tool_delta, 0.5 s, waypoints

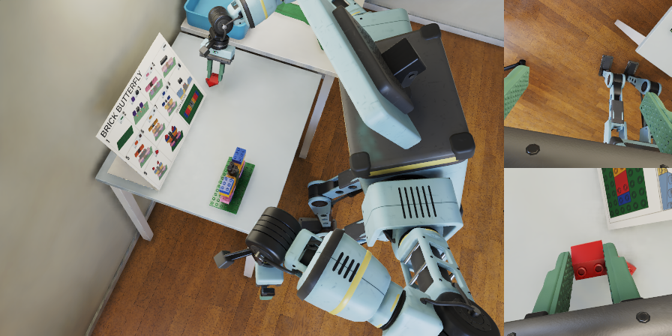R -72 1181 955, -10 94 -32, -95 0 31, 30. L 68 847 199, 0 100 0, -3 0 100, 110. Base. Camera 2023, 5 89 45, 100 -5 0

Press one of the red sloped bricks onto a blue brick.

R649374494500500501487 L500500500
